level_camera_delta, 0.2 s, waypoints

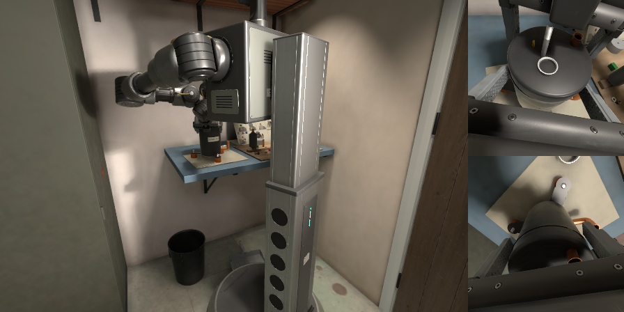R -136 197 1199, 0 100 -5, 100 0 1, 110. L -136 194 1138, -1 57 82, 100 0 1, 110. Base. Camera 356, -1 28 96, 100 3 0

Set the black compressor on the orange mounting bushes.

R501498498500500500500 L500500494500500501500 B500500501
